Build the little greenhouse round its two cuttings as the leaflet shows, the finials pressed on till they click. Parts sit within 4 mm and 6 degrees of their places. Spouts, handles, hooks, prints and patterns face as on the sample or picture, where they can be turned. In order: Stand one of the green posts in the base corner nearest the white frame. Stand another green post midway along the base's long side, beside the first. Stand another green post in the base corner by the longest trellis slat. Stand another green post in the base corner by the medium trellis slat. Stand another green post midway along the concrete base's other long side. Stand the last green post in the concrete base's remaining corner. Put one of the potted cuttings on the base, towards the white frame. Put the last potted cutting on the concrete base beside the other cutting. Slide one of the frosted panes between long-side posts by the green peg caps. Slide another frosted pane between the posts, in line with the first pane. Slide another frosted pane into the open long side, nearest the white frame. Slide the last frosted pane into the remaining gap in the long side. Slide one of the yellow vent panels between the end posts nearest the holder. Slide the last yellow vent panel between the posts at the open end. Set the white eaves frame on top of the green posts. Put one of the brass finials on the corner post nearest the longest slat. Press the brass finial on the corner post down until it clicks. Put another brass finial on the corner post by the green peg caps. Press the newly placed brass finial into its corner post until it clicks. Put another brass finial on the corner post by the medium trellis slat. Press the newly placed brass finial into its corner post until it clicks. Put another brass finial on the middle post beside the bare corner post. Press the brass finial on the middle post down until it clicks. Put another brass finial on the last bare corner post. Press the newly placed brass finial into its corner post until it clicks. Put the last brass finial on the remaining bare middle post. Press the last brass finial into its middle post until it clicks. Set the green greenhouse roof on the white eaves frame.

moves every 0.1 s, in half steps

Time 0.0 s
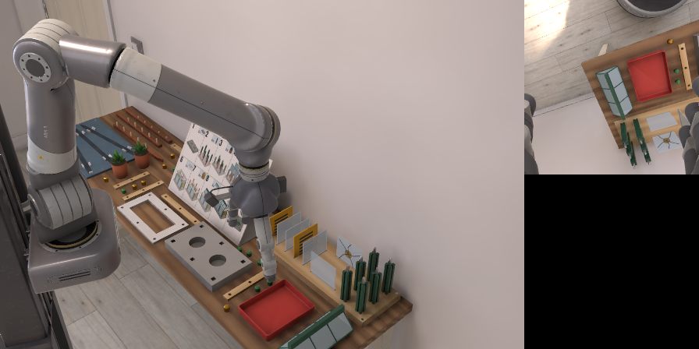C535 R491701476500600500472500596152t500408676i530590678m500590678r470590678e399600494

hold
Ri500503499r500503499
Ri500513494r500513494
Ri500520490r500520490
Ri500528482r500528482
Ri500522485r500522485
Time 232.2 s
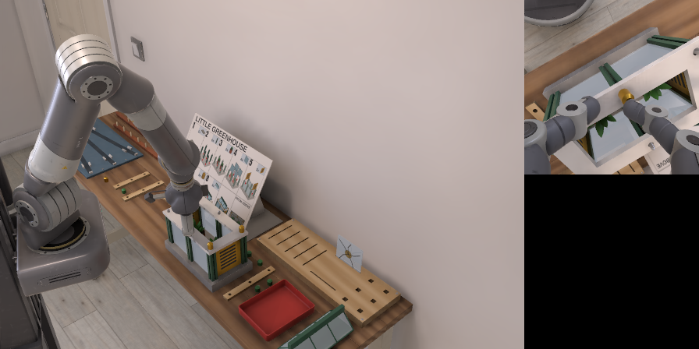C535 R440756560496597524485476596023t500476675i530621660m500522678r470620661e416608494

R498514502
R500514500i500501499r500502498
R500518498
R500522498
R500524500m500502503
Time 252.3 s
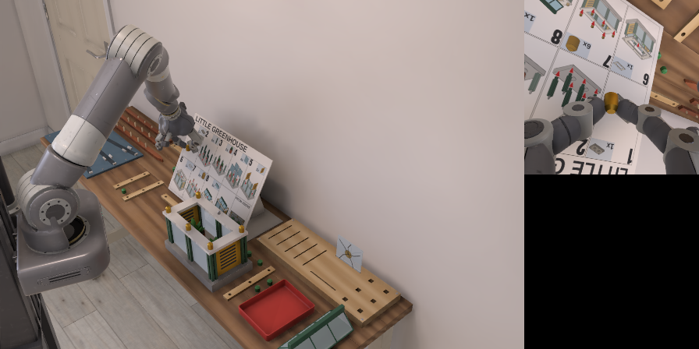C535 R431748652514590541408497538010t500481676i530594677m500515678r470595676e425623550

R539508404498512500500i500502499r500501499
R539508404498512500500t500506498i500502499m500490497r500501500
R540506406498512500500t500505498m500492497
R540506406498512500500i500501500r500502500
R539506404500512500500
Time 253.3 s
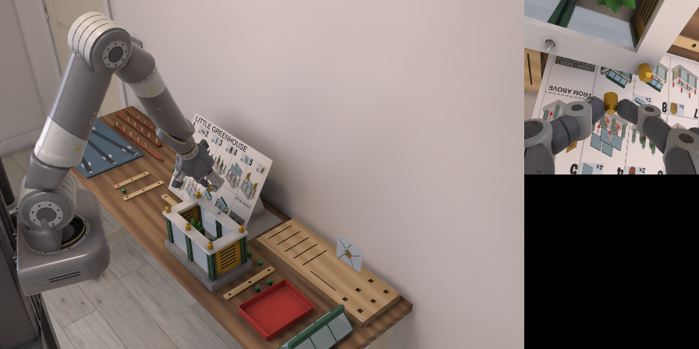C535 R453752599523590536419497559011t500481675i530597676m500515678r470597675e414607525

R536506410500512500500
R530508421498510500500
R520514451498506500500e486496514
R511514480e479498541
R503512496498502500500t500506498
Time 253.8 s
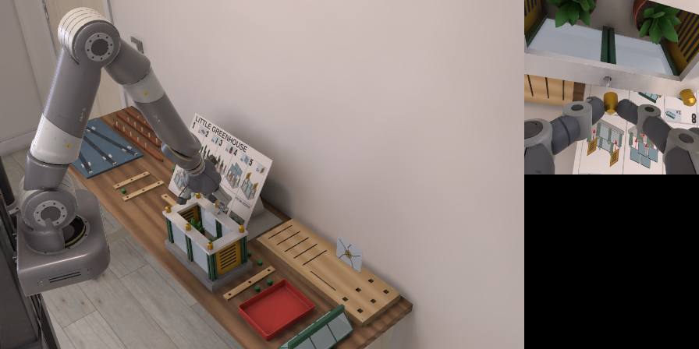C535 R459754584524591535423496563011t500481675i530597676m500515678r470597675e408605526

R503512494t500505498
R505510491500502498500
Ri500501499
hold
hold
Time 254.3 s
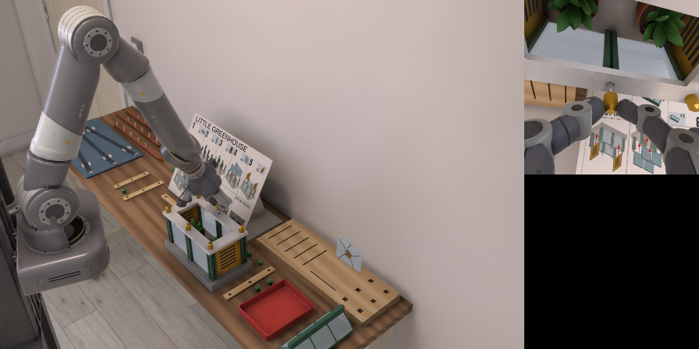C535 R459756584525590534424497564011t500481675i530597675m500515678r470597675e407606531

R502500498
R500504500
R498510500
R500514500
R500514500
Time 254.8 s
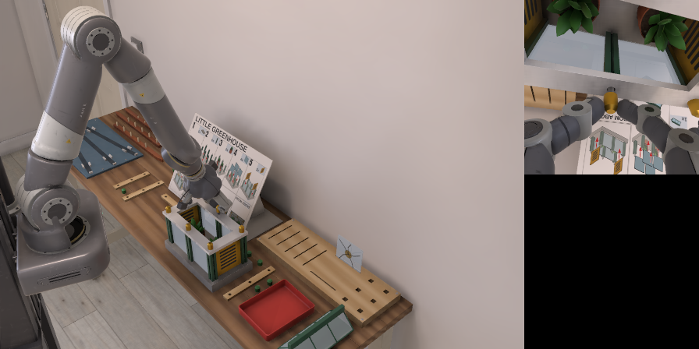C535 R460758583525591534424497564011t500481675i530598675m500515678r470597675e407606534

R500512500
R500510500
R502506498
hold
Rt500507498i500499501m500491496
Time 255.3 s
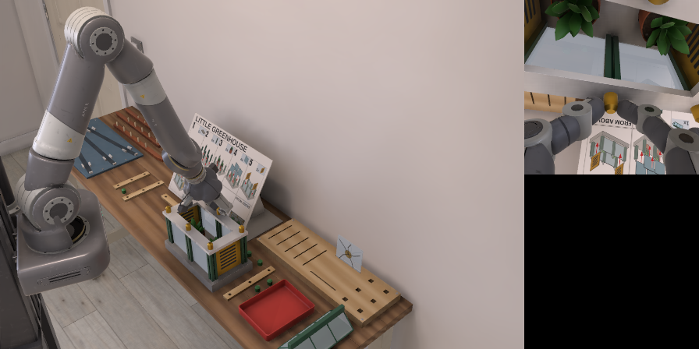C535 R460760583525590534424497564011t500481675i530598674m500515678r470597675e408608537

Rt500508498i500498501m500489496r500499501
Rt500508497i500497502m500488495r500498501
Rt500514495i500501500m500480491r500502499
R500502500t500523489i500503499m500466481r500504498e509500491
Rt500533482i500501499m500452468r500503499e514500482
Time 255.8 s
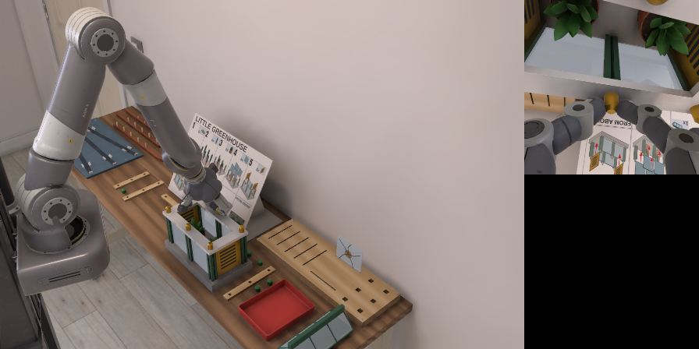C535 R460760583525590534424497564009t500482675i530599675m500515678r470598675e409608536

Rt500530484i500498500m500456472r500499501
Rt500532482i500497501m500452468r500496502e510500485
Rt500533481i500496502m500450465
Ri500496502r500497501e510500487
hold
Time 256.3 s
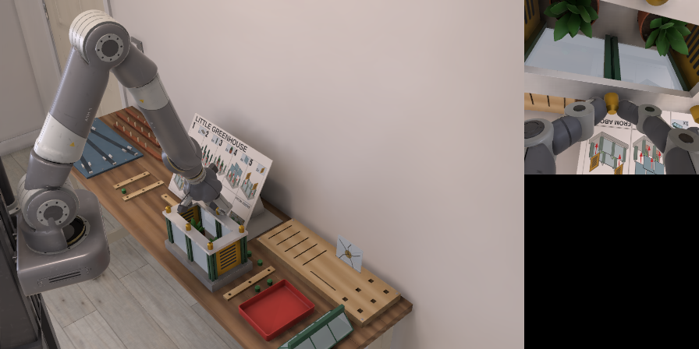C535 R460760583525591534424497565008t500484674i530598674m500515677r470595676e412608532

Re509500489
hold
Re505500491
hold
Re505500493
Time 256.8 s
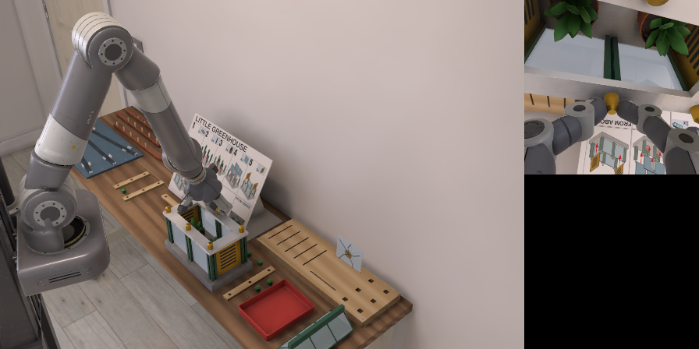C535 R460760583525591534424497564008t500484674i530598675m500515677r470595676e414608528

hold
hold
Re503500494
Rt500525487i500498501m500460476
Rt500509496i500499500m500485494
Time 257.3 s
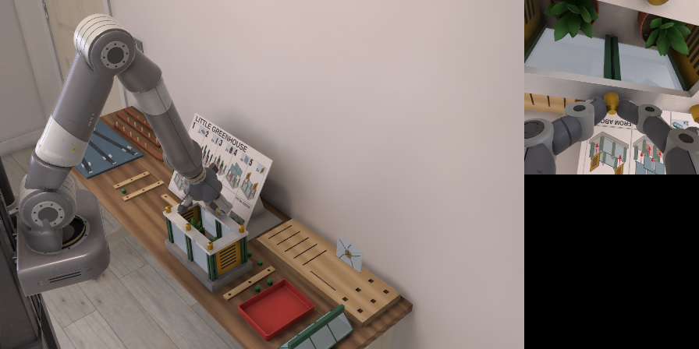C535 R460760583525591534424496564008t500483674i530597675m500515678r470595676e416609526

R500502500t500499500i500501500m500501500
Rt500498500i500500501m500502500
R500496500t500497500i500500501m500502500
R500478500t500496500i500499500m500503500
R502462498498500502500t500494501i500511493m500505500r500514492
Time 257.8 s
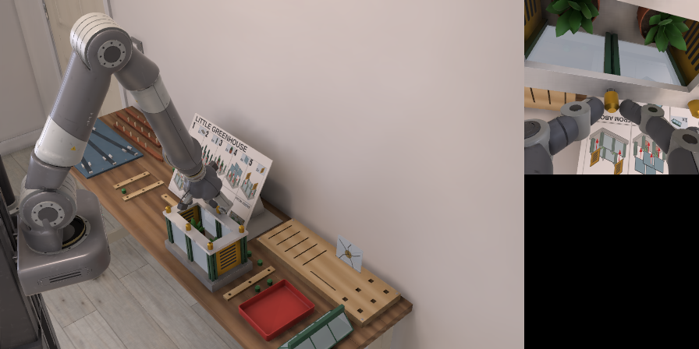C535 R460757583525591534424497564016t500479675i530597675m500519678r470595676e414608525

R507468495492498513500i500516490r500517491
R515484492487496526500t500497501i500520488m500503500r500517490e531508461
R521496493486496532500i500517488r500515490
R519500493486496532500i500511491r500513490
R517500492486496532500i500505495r500511492
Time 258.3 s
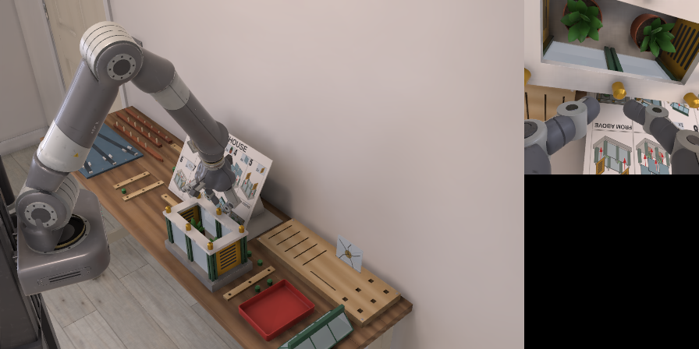C535 R463754581500597524424485563024t500475676i530619662m500523678r470620661e421610517

R517502492486498532500i500503497
R515506494489498526500i500503497
R509512495491500519500i500503497r500501499
R504514497493500511500i500503497
R502514500499500504500i500503497
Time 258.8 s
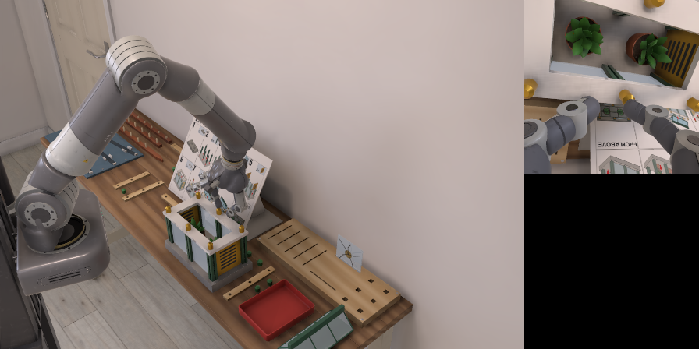C535 R465757579482597516427476563024t500475676i530616664m500523678r470624657e432618517

R500514500i500504496
R500514500i500505496
R500516500i500506495
R500522500
R498524500i500505496
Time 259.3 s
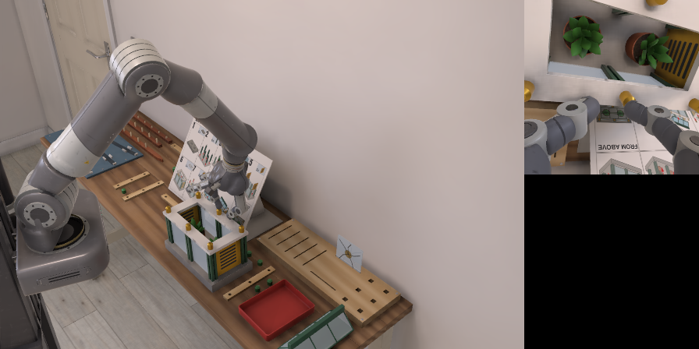C535 R465758579481597517427474563024t500475676i530619662m500523676r470625657e434619517

R500526498i500505496
Ri500505496m500499503
Ri500503497m500499504
R498524500m500498505
Ri500502498
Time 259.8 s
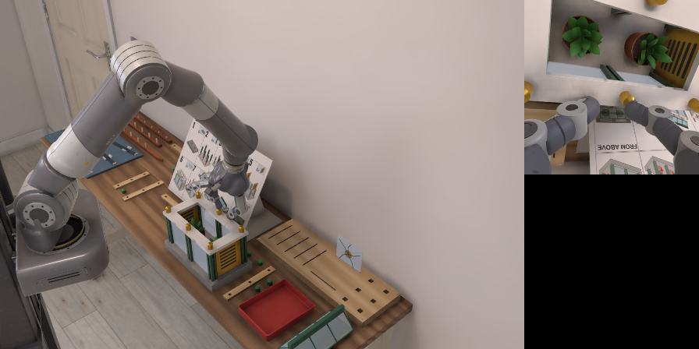C535 R465758580480596518427473563024t500475676i530624658m500523676r470625657e435620516

R500522500m500498505
R500510498m500499505
R500494498
R498474500
R496456501
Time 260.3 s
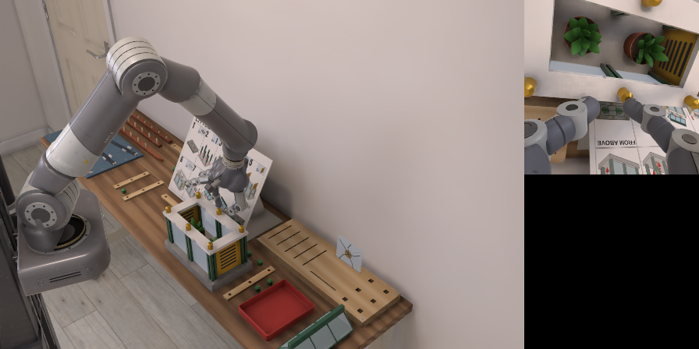C535 R465754580481597516427475563023t500475676i530625657m500522681r470625657e432618516

R498456500m500500498
R500472500m500500497
R502488500
Rm500501499
R500500500
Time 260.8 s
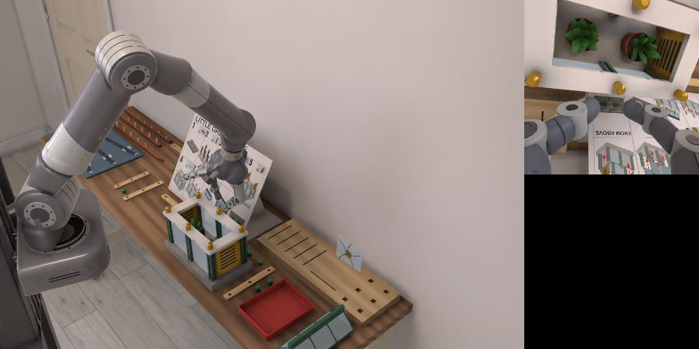C535 R465748579482597516427476564023t500475676i530625657m500522678r470625657e428614515

hold
Rt500499500m500501500
Rt500490504i500495504m500510503r500495504
Rt500468508i500485512m500532506r500485512
Rt500447504i500474517m500548503r500474517
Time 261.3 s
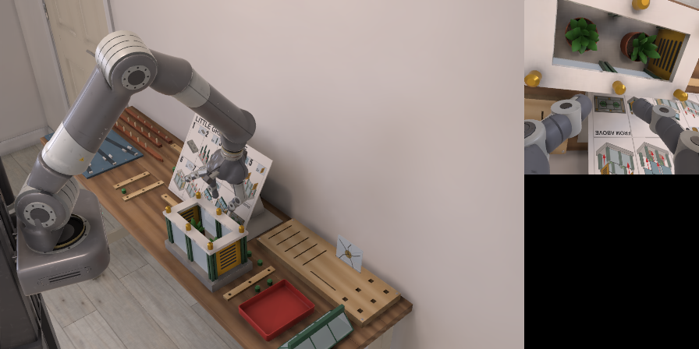C535 R465748579482597516427476564058t500459682i530617664m500541683r470617664e428614516

Rt500442497i500471517m500557497r500471517
Rm500541494
Rt500475493i500489505r500489505
hold
hold
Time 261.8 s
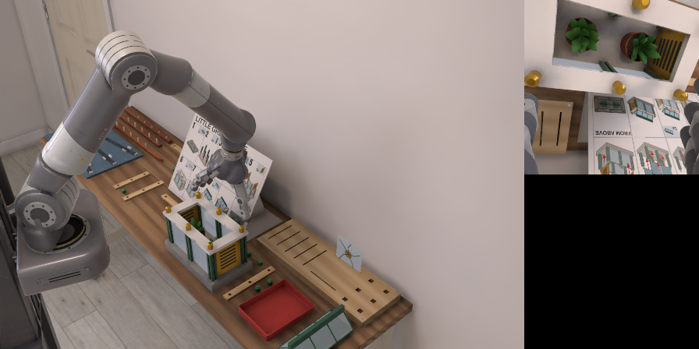C535 R465748579482597516427476564152t500409677i530591678m500590678r470591678e428614516

R503490494t500502499i500495501m500497500r500495501
R510484487t500510499i500487500m500489499r500487500
R517490476500502498500t500511499
R525504464498502498500t500510499i500489499m500490499r500489499
R532512455498502498500t500508500i500489500m500489500r500489500
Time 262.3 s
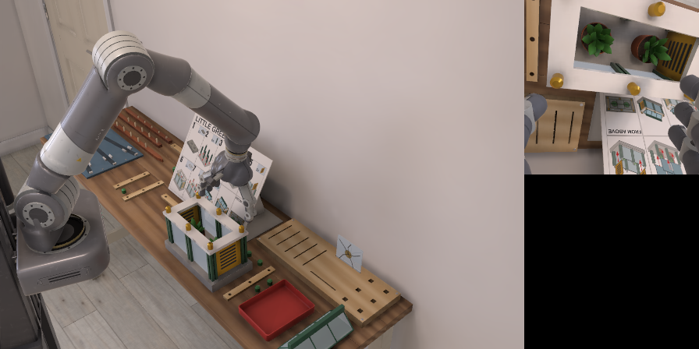C535 R470747573483597515427477564133t500421676i530576678m500577678r470576678e427614513

R538516451498504498500t500507500i500488500m500487500r500488500
R539516446498504498500t500506500i500488500m500487500r500487500
R539514446498502498500t500507500i500488500m500488500r500488500
R541514446497502496500t500507499i500488500m500488500r500488500
R539516446497504496500t500508499i500488500m500487500r500488500
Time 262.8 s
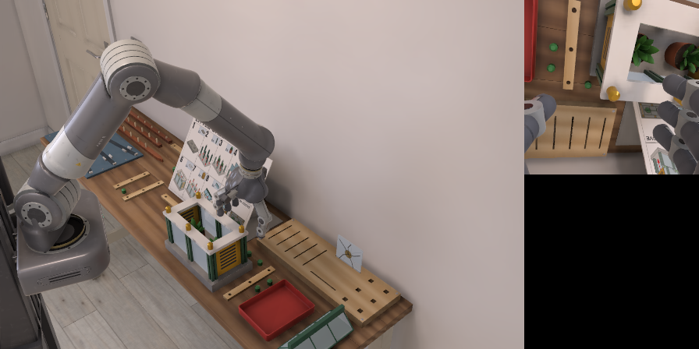C535 R481751558485598514429480567104t500430676i530558678m500558678r470558678e431616508

R539516444t500509499i500488500m500488500r500488500
R539514446498502498500t500510500i500488500m500488500r500488500
R541516444497504496500t500511500i500488500m500488500r500488500
R539516446497504496500t500511500i500488500m500488500r500488500
R539514446t500511500i500488500m500488500r500488500
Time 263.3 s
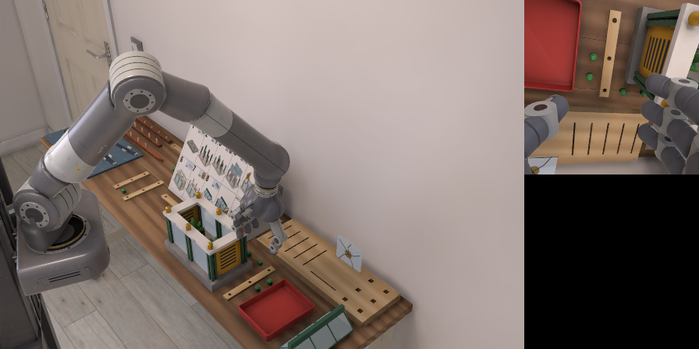C535 R492756543487598513430482569073t500444676i530540678m500540678r470540678e435620502

R539514446496502499500t500511500i500488500m500488500r500488500
R541516446496504497500t500512500i500488500m500488500r500488500
R539516446497504496500t500512500i500488500m500488500r500488500
R539514446497504496500t500512500i500495500m500495500r500495500
R539514446t500512500i500495500m500495500r500495500
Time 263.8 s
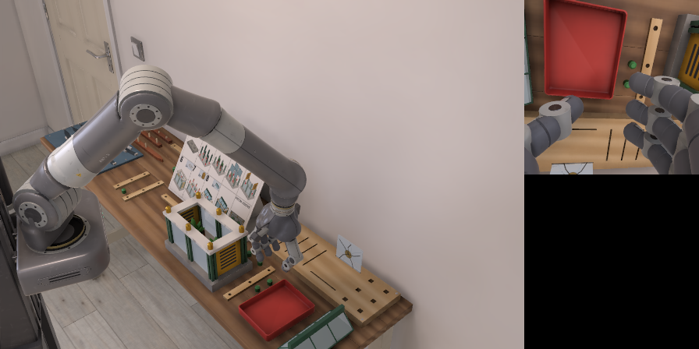C535 R503760527490599511432485572042t500460676i530526678m500525678r470525678e440625497

R539514446498502498500t500512500
R539516444497504496500t500512500m500498500
R539516446497504496500t500503500i500498500m500498500r500498500
R539514448498502498500t500513496i500492498m500492498r500492498
R539514446498502498500t500505500i500499500m500500501r500500501
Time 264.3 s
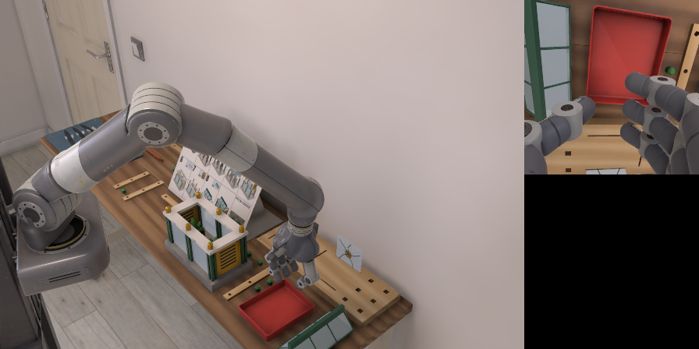C535 R514764512492599509434488574023t500473675i530520677m500520677r470520677e445632491

R539516444496504497500t500512497i500495499m500495499r500495499
R539516446t500499502i500504501m500504501r500504501
R539514448497502496500
R539518446497504496500t500496502
R535522449
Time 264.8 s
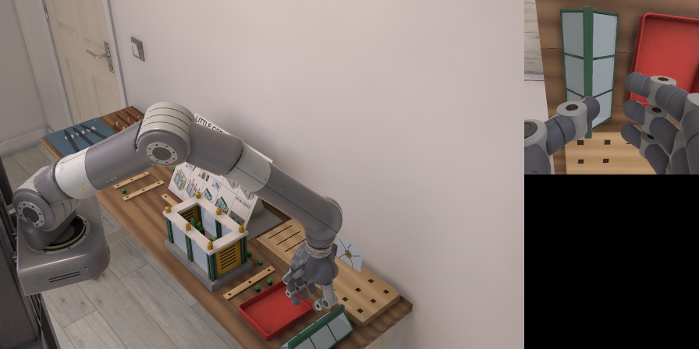C535 R524769497494600507436491576024t500475676i530523678m500522678r470523678e449640486

R527532464498502498500
R517538479
R509532491
R501522496
hold
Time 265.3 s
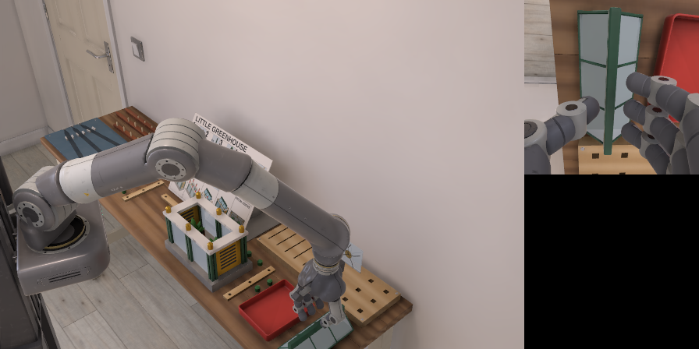C535 R528777493494600506436492577024t500475676i530523678m500523678r470523678e453647484

R500502502500500498500
R500500502
hold
R500502500
R500518500
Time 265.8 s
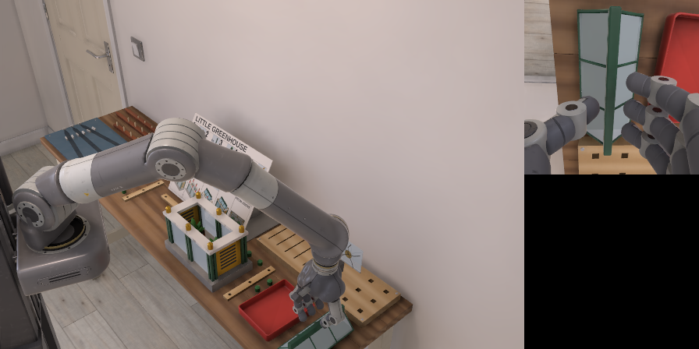C535 R528778493495600506436492577024t500475676i530523678m500523678r470523678e453647484

R498534502
R498538502
R500528502t500504500i500496500m500496500r500496500
R498516500t500505500i500495500m500495500r500495500
Rt500505500i500495500m500495500r500495500
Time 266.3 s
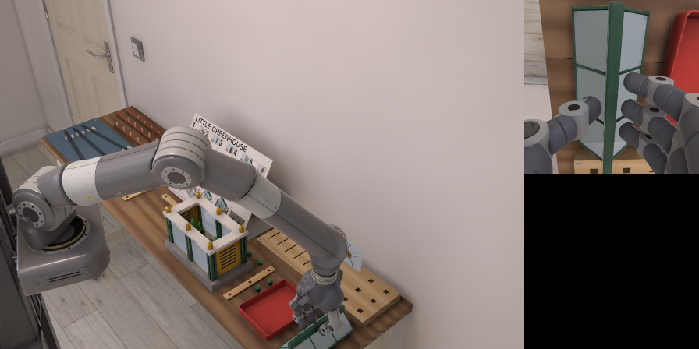C535 R527785493495600506436492577018t500478676i530520678m500519678r470519678e456652484

R500502500t500505500i500495500m500495500r500495500
Rt500505500i500495500m500495500r500495500
R500502500t500505500i500495500m500495500r500495500
R500502500t500505500i500495500m500495500r500494500
R500502500t500501500i500499500m500499500r500499500
R500504500t500508497i500497498m500496498r500496498
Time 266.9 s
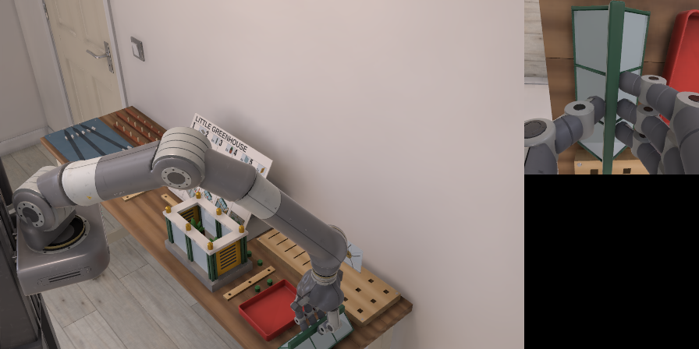C535 R528785493495600506436492577009t500482677i530514679m500514679r470514679e456652484

Rt500515493i500493496m500493496r500493496
Rt500520491i500490496m500490496r500490496
Rt500519491
hold
R498498502m500490496
R495474505500502500500r500490496
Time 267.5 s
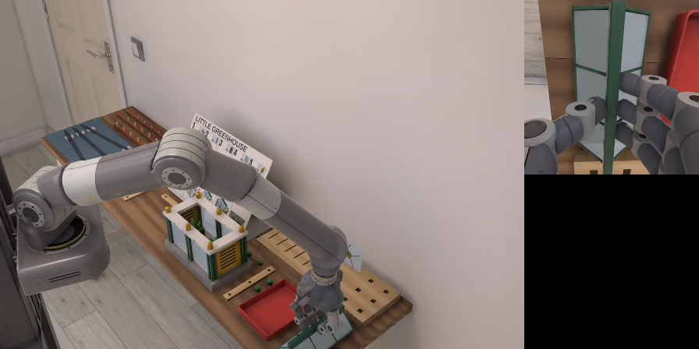C535 R527785493495600506436492577006t500484675i530514678m500514678r470514678e456652484

R489446512500508500500e480456517
R470432532500518500500e470434528
R449432553500528500500e460422534
R438436563498536500500e452420537
R434442567500538502500e451426541
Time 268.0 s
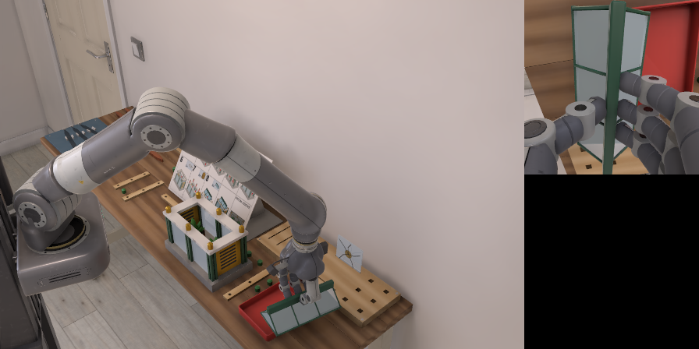C535 R516768506497600507457493590006t500484675i530514678m500514678r470514678e446634491

R434446567500538502500
R434446567500538502500
R432444568500536502500
R434444567500536502500
R434444567502538502500
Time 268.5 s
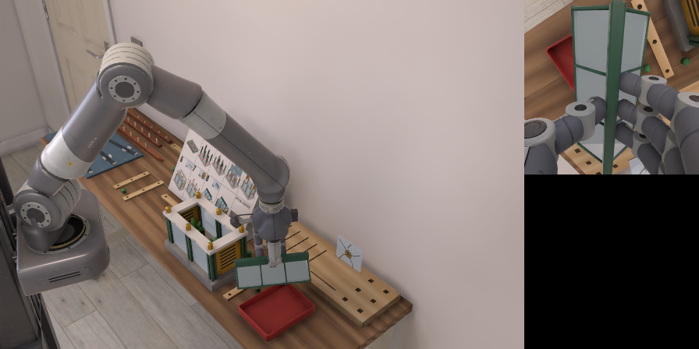C535 R498753525500600507492493599006t500484675i530514678m500514678r470514678e430616504

R434446567502538502500
R434446567500536502500
R435444569500536502500
R435444569500538500500
R434444567500538500500
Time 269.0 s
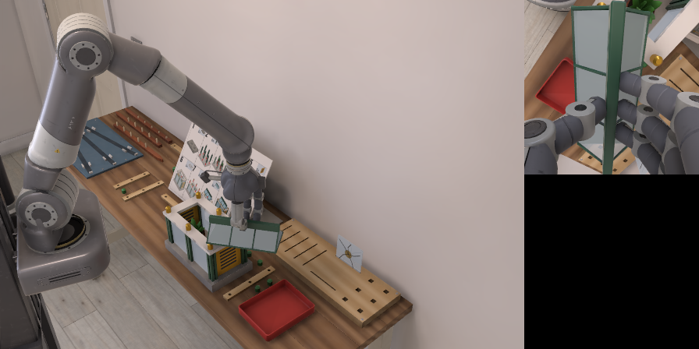C535 R479737544503600507528492596006t500484675i530514678m500514678r470514678e409604513

R434446565500536502500
R436446567500538502500
R436446567500538502500
R434446567502538502500
R434456567502538502500
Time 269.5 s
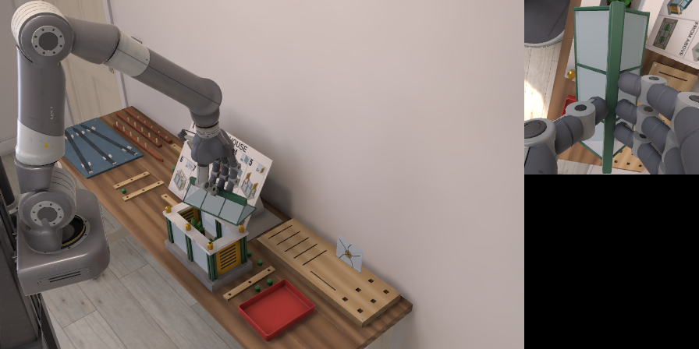C535 R461723563505600506560492579006t500484675i530514678m500514678r470514678e389598516

R438474565500536502500
R446516560500532502500
R454556551500526502500
R474586530500516500500
R489596512
